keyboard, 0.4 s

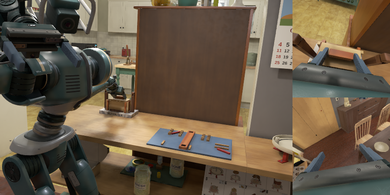R -196 53 521, 63 50 -59, -69 2 -72, 110. L -172 399 1740, 25 64 72, 94 1 -33, 78. Base. Camera 1324, 1 22 98, 100 -5 0

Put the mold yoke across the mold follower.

L> d1 r11
